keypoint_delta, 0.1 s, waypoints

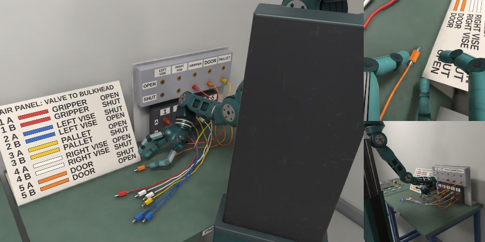R -88 690 932, -78 56 -28, -57 -44 69, 54, tips 0 -35 152, 31 18 153, -31 18 152. Base. Camera 739, 2 50 86, 100 -5 0

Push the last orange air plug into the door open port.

R501500499501502498496497504t500500500i500501500m500500500 B500500500
